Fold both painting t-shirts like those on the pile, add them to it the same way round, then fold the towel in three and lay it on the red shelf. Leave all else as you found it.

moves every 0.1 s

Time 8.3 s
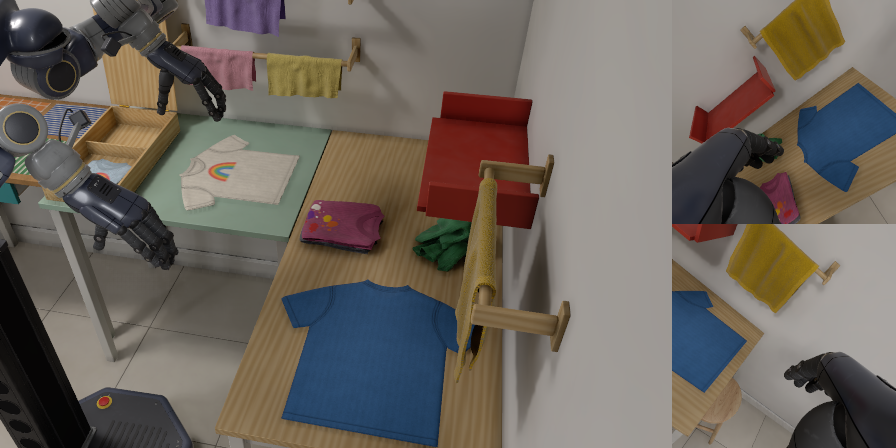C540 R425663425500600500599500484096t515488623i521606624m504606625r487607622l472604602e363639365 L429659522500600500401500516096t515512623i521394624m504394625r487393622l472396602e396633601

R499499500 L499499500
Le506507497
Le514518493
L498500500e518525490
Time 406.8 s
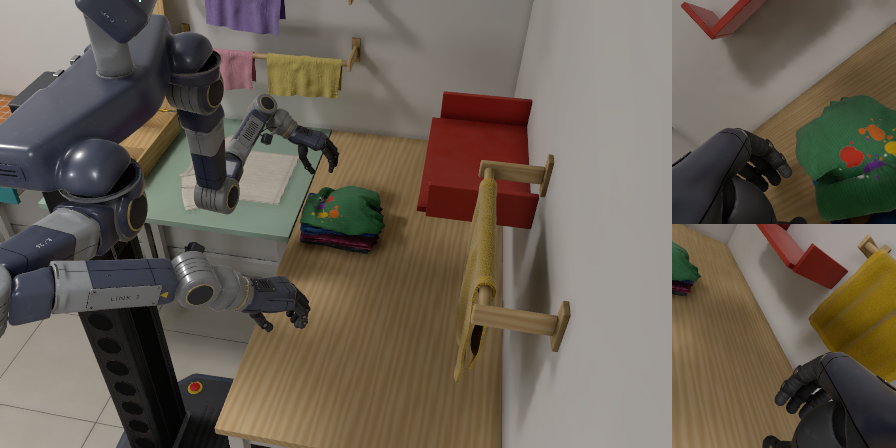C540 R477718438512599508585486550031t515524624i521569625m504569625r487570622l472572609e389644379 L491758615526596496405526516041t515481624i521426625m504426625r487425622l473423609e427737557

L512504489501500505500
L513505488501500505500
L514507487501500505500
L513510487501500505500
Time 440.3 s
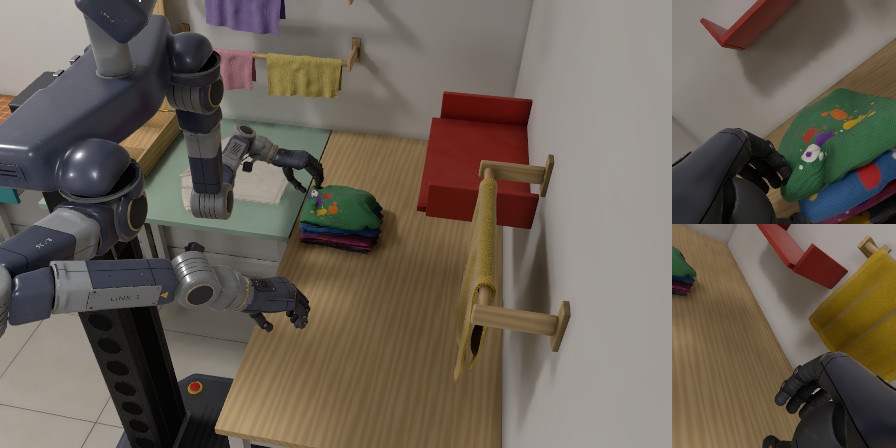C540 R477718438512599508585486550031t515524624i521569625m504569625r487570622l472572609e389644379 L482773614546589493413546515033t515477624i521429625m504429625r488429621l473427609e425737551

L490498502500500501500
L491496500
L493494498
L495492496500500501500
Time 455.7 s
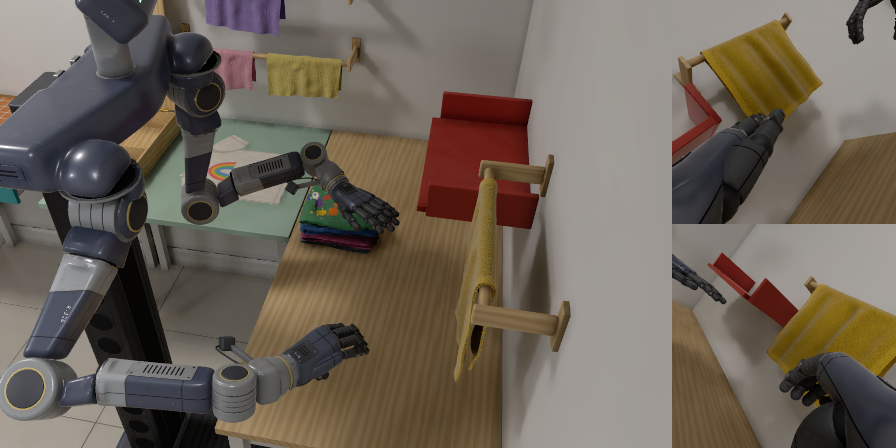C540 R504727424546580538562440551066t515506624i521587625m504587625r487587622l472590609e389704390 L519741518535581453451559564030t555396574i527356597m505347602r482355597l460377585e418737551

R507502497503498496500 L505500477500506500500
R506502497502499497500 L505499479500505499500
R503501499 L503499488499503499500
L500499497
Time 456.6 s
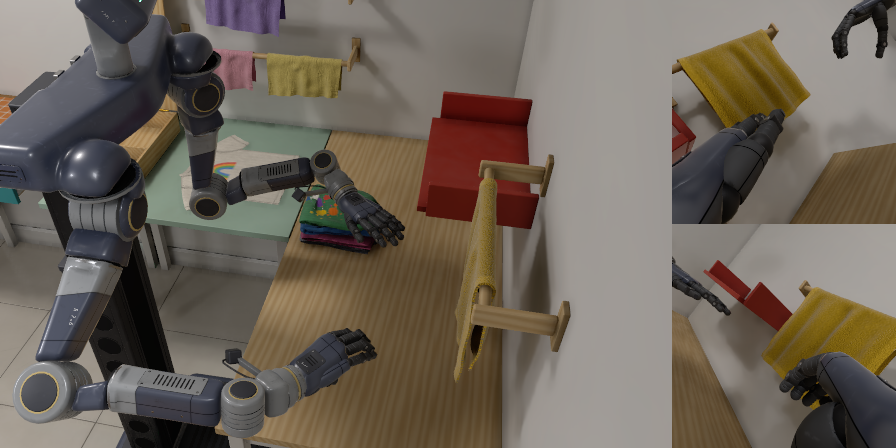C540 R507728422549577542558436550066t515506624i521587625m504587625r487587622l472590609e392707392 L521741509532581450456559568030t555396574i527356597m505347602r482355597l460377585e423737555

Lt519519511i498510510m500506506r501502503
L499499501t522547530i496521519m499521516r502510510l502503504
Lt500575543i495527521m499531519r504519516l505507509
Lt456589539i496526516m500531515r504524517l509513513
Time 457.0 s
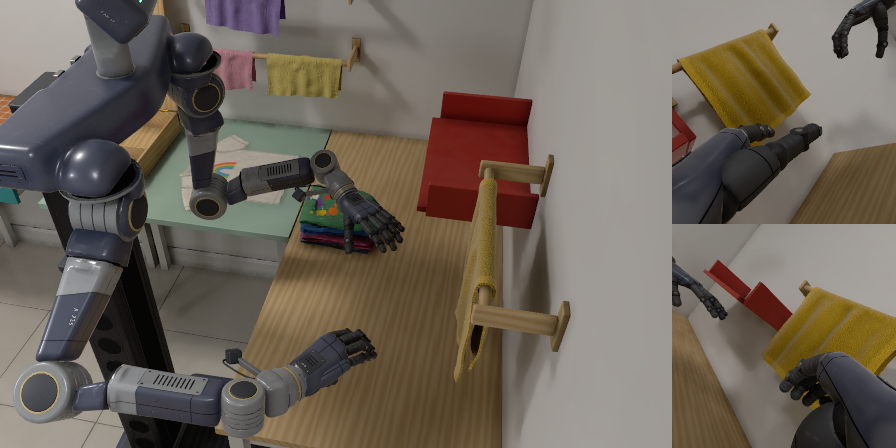C540 R507728422549577542558436550066t515506624i521587625m504587625r487587622l472590609e392707392 L521741509532581450456559568053t577439603i523376615m504367617r484365607l462380589e423737555

Lt445571521i498517509m500523508r503527514l509515513
Lt457537505i499510504m500516503l506510508
Lt481519497m500509501r501511504l503506504
Li500502501
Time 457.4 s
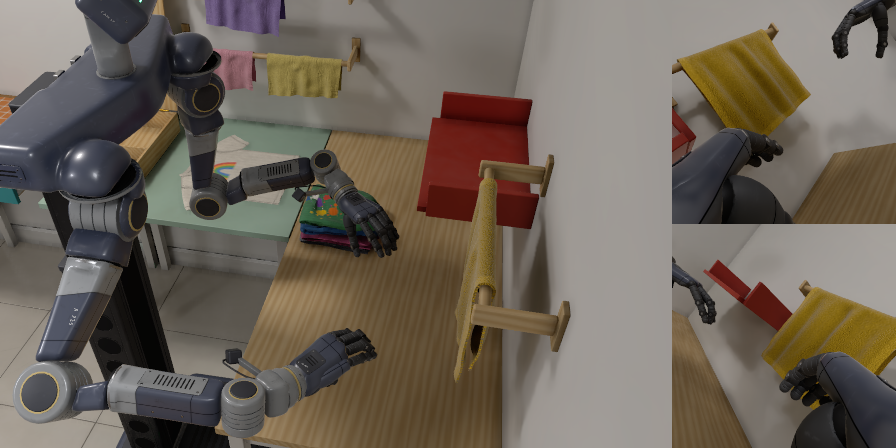C540 R507728423549577542558436550066t515506624i521587625m504587625r487587622l472590609e392707392 L521741509532581450456559568096t521507625i521394624m504393625r487392621l471394601e423737555

Lt494505498
hold
hold
hold
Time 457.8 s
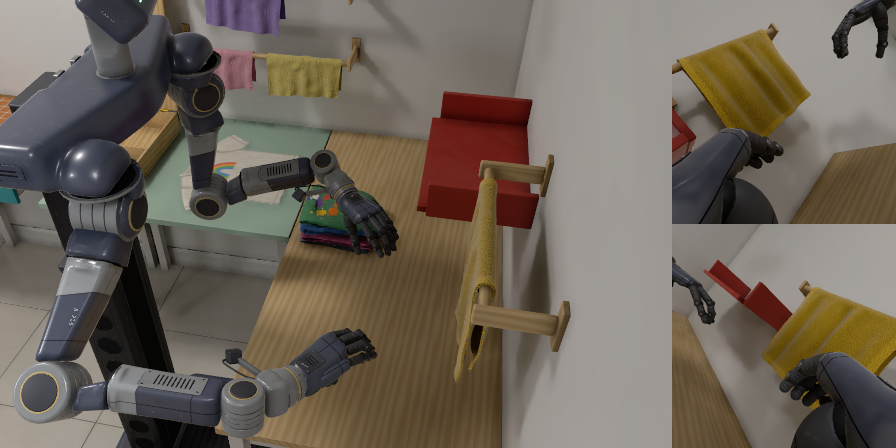C540 R507728423549577542558436550066t515506624i521587625m504587625r487587622l472590609e392707392 L521741509532581450456559568096t515512623i521394624m504393625r487393621l472395602e423737555

hold
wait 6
Le501500506
hold
Le501500507
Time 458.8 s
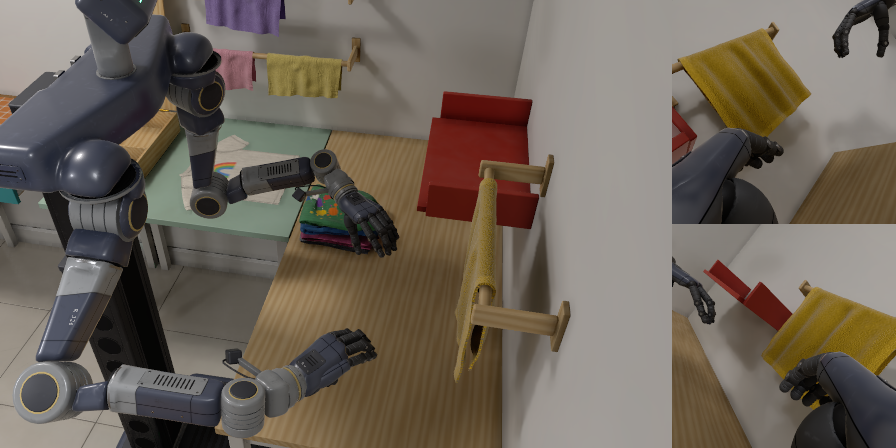C540 R507728423549577542558436550066t515506624i521587625m504587625r487587622l472590609e392708392 L521741509532581450456559568096t515512623i521394624m504393625r487393621l472395602e423737556

hold
Le501499511
L499499500e501498516
Le501498518
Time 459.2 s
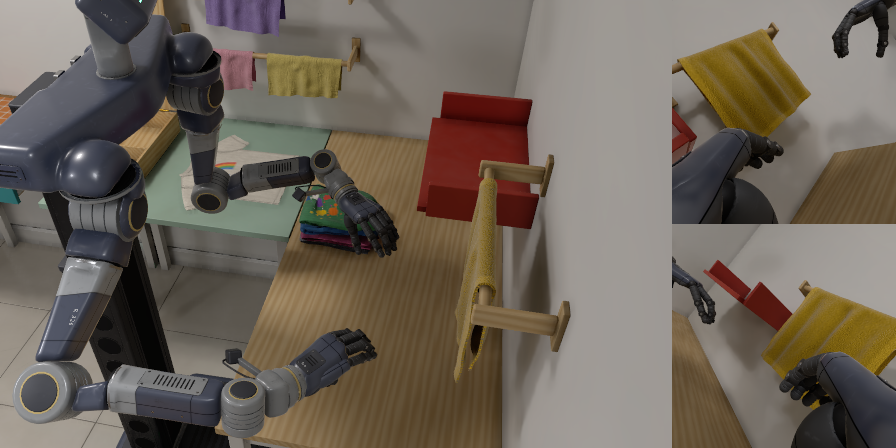C540 R507728422549577542558436550066t515506624i521587625m504587625r487587622l472590609e392707392 L521741509532581450456559568096t515512623i521394624m504393625r487393621l472395602e423737561

Le502497522
Le503495529
Le504492534
Le506489538
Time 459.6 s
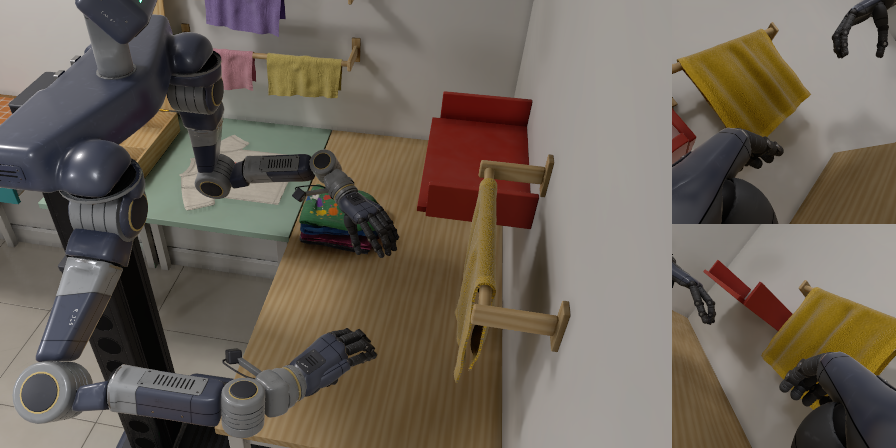C540 R507728423549577542558436550066t515506624i521587625m504587625r487587622l472590609e392707392 L521741509532581450456559568096t515512623i521394624m504393625r487393621l472395602e424735573

Le509486540
Le511483540
Le513480538
Le515478536
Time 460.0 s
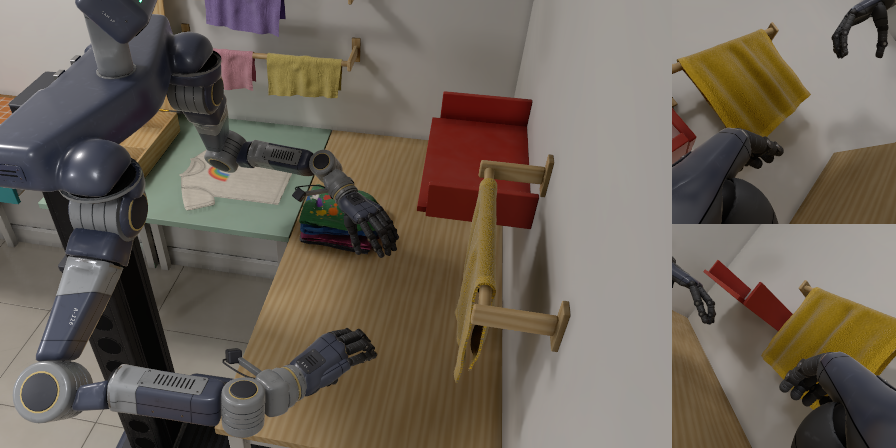C540 R507728423549577541558436550066t515506624i521587625m504587625r487587622l472590609e392707392 L521741509531581450456559568096t515512623i521394624m504393625r487393621l472395602e429727590

Le517476534
Le518475530
Le515479522
L499500501
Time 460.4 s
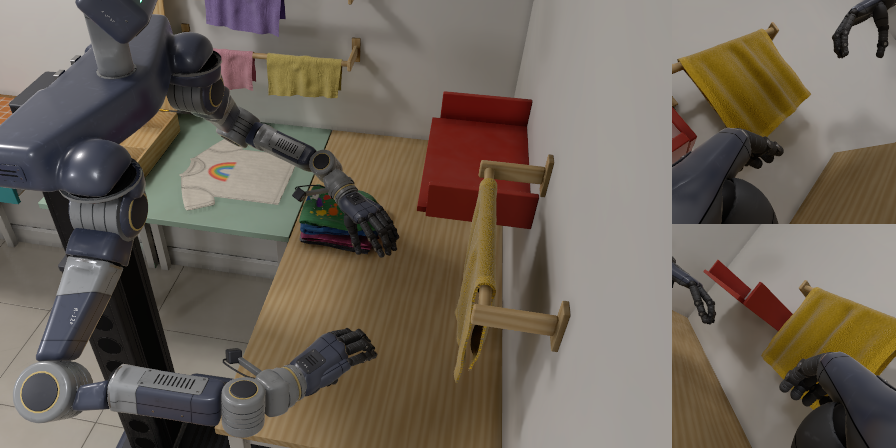C540 R507728423549577541558436550066t515506624i521587625m504587625r487587622l472590609e392707392 L521741509531581450456559568096t515512623i521394624m504393625r487393621l472395602e436717603

hold
hold
hold
hold
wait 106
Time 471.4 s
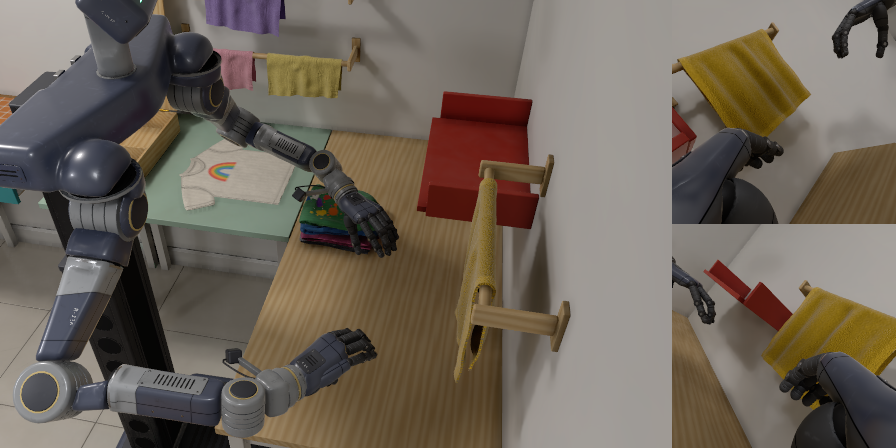C540 R507728423549577541558436550066t515506624i521587625m504587625r487587622l472590609e392707392 L521741510532581450456559568096t515512623i521394624m504393625r487393621l472395602e436716604

L500489491498499497500t500487502i500506501m500508500r500507500l501505503
L501480481497497494500t500482502i500512501m500513500r500513500l501509505
L500476476497496494500i500513500m500513500r500512500
L500474474496497494500t500495500i500511500m500512500r500512500l500508503
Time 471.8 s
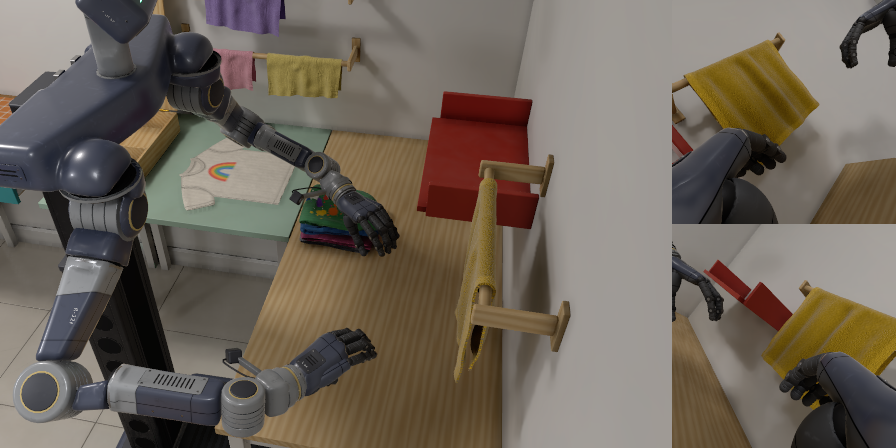C540 R507728423549577541558436550066t515506624i521587625m504587625r487587622l472590609e392707392 L522734503538577449458564564076t515497625i521406625m504405625r487405621l472403606e440716603

L500473473495497493500t500497500i500505500m500505500r500505500l500504502
L500473473495496492500m500500501r500505500l500504502
L500474474495495491500t500492500i500503500m500499500r500502500l500503501
L500476475494495491500t500501500i500501500
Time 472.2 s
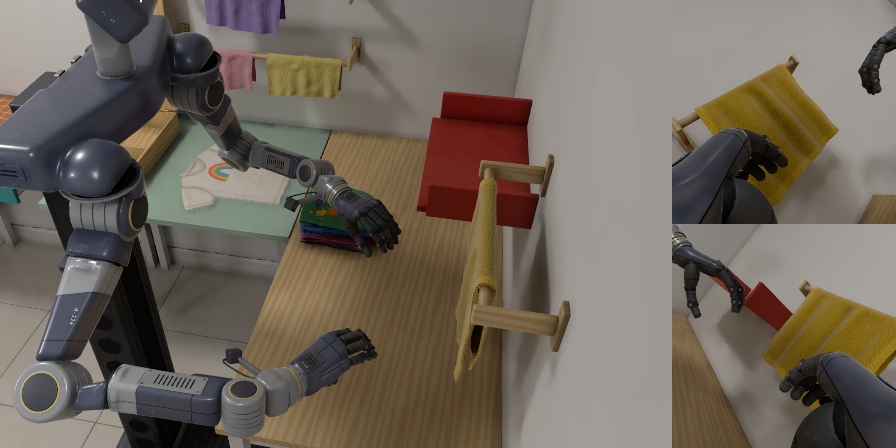C540 R507728423549577541558436550066t515506624i521587625m504587625r487587622l472590609e392707392 L523722490550568445462573556067t515493625i521412625m504410625r488412621l473410609e437728588

L501480479494495491500t500496500i500503500m500503500
L501484483495495490500t500503500i501500500
L502491489497497488500
L502498495499500487500i500499500
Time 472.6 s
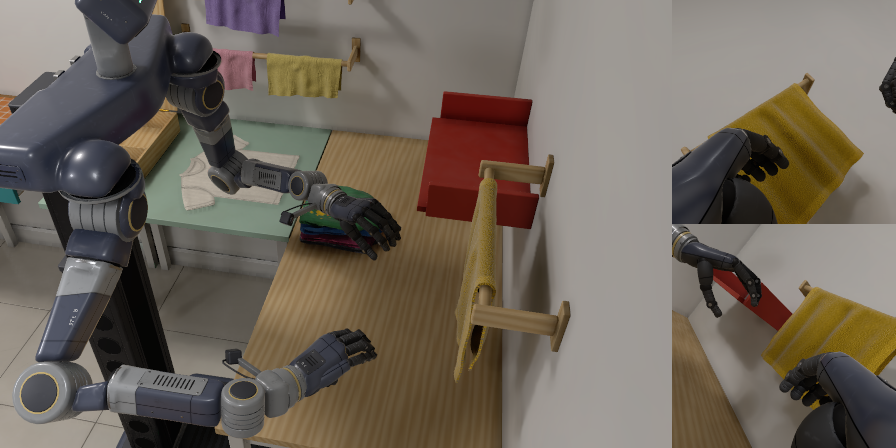C540 R507728422549577542558436550066t515506624i521587625m504587625r487587622l472590609e392707392 L524715482563555445471582549065t515493625i521413625m504412625r488412621l473413610e434733576

L502501499502501485500
L502501500504502484500
L502501498505502483500
L502502498505502483500
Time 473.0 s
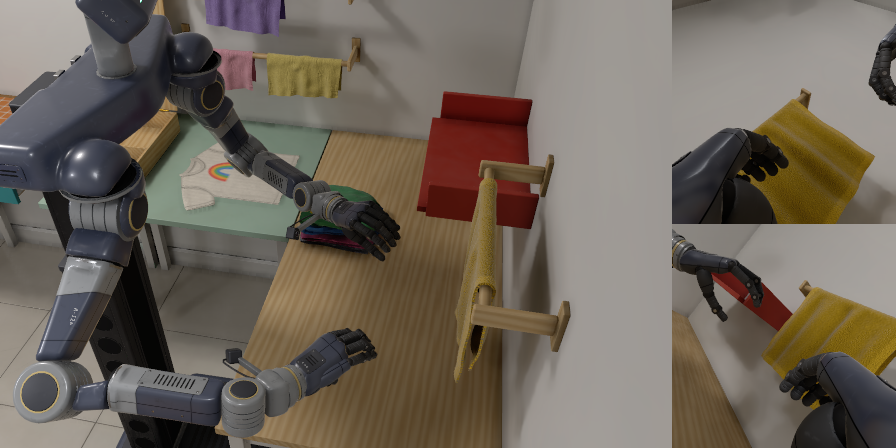C540 R507728423549577541558436550066t515506624i521587625m504587625r487587622l472590609e392707392 L526715481573541445492584553066t515494625i521413625m504412625r488412621l473413610e444726587

L502502498504502483500
L502502499504503483500
L502503499505503483500
L502503499505502483500
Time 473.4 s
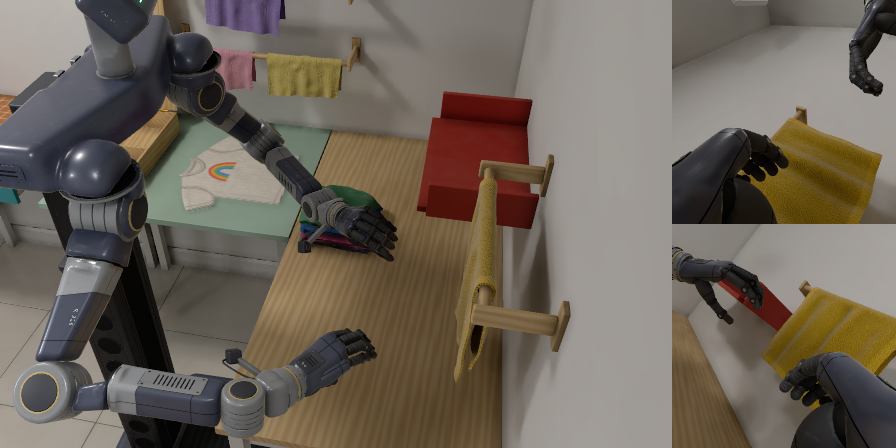C540 R507728423549577541558436550066t515506624i521587625m504587625r487587622l472590609e392707392 L528715480579525445516579559066t515494625i521413625m504412625r488412621l473413610e454720592

L501503499505502483500
L501504500505502483500
L501504500504502484500e515490500
L501504500504502486500e515491499
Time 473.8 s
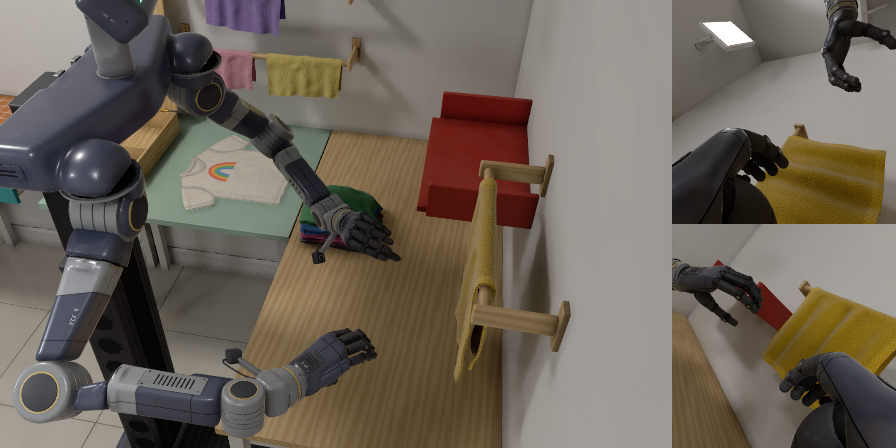C540 R507728423549577541558436550066t515506624i521587625m504587625r487587622l472590609e392707392 L529716479582508443537568563066t515494625i521413625m504412625r488412621l473413610e460716592

L502504500504502486500
L501505501504502487500
L500504501504501488500
L500504500503501488500
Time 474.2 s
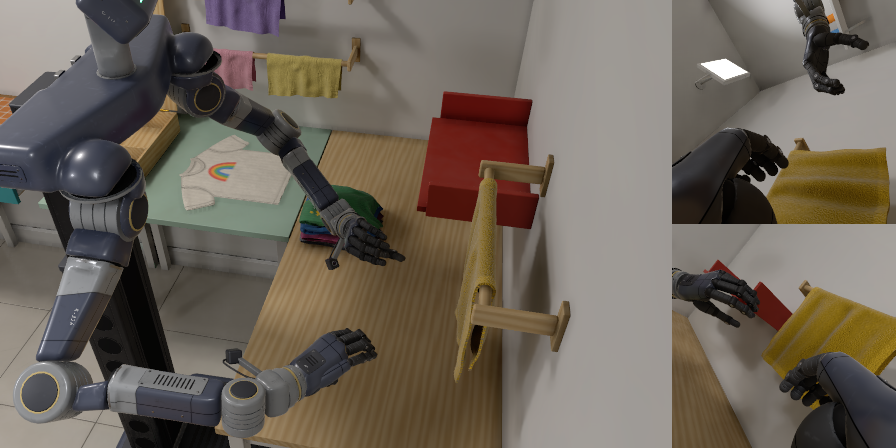C540 R507728423549577542558436550066t515506624i521587625m504587625r487587622l472590609e392707392 L529718479581495441552555566066t515494625i521413625m504412625r488412621l473413610e464714591

L500504500503502489500
L501505501503502490500
L500504501503501490500
L500504501502501491500
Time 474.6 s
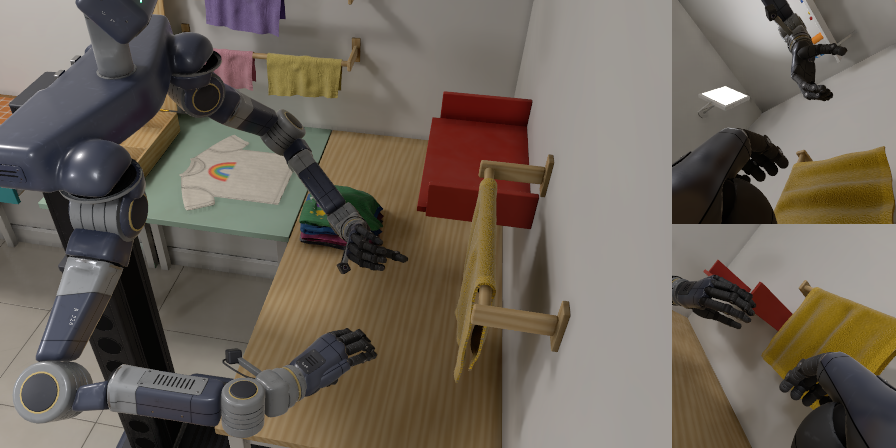C540 R507728423549577541558436550066t515506624i521587625m504587625r487587622l472590609e392707392 L530720479577484439561542567066t515494625i521413625m504412625r488412621l473413610e467713590

L500504501502501492500
L499504501502501492500
hold
hold
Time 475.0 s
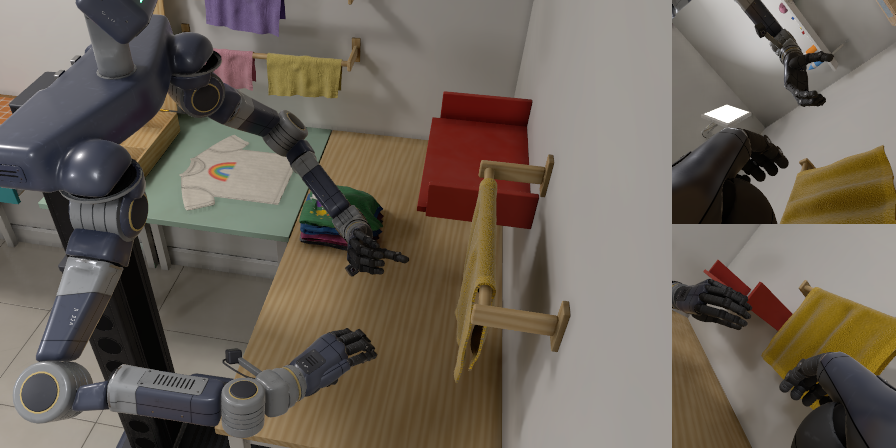C540 R507728423549577541558436550066t515506624i521587625m504587625r487587622l472590609e392707392 L530721479575478437566534567066t515494625i521413625m504412625r488412621l473413610e468712588

hold
hold
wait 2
Re501500497 Le503500502
R499498501e501502495 L499499501500500499500e503503503
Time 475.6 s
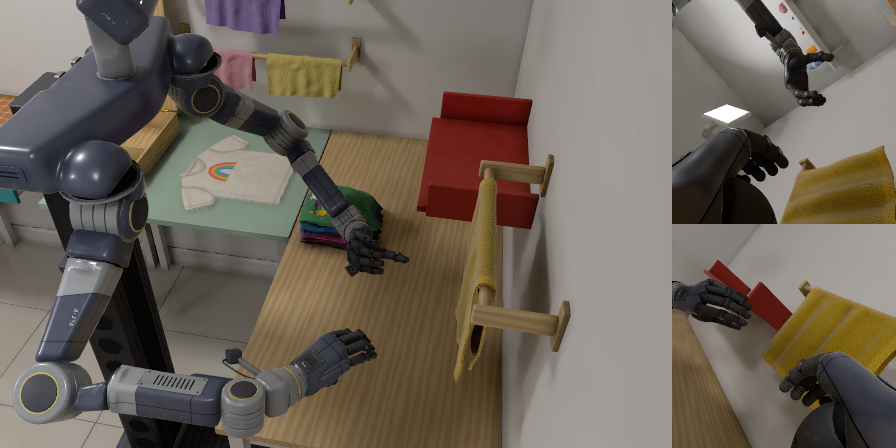C540 R507729423549577542558436550066t515506624i521587625m504587625r487587622l472590609e392707391 L530722479575478437566534567066t515494625i521413625m504412625r488412621l473413610e469712589

Re501504495 Le502506503
Re501505496 L500498501500500500500e501507504
Re501506495 Le501508504
Re501507494 Le502510505
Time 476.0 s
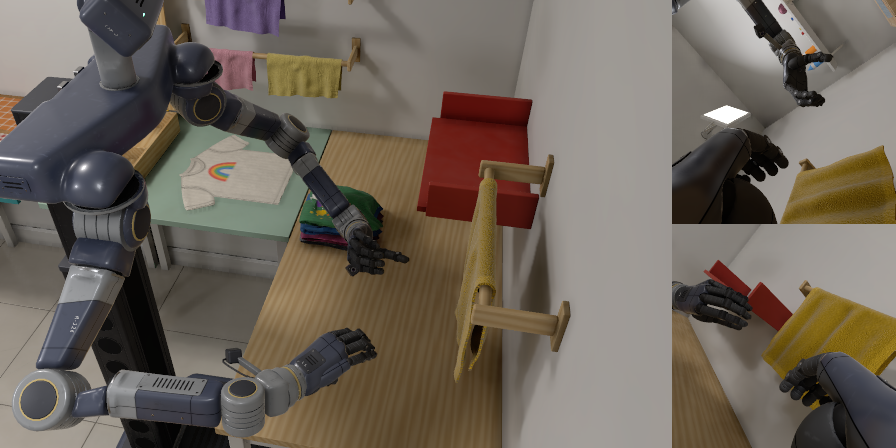C540 R507728423549577541558436550066t515506624i521587625m504587625r487587622l472590609e392710389 L530721479575478437566534567066t515494625i521413625m504412625r488412621l473413610e469716590

Re501509493 Le502511506
Re502509493 Le502512506
Re502509493 Le502512505
Re502509493 Le503512505
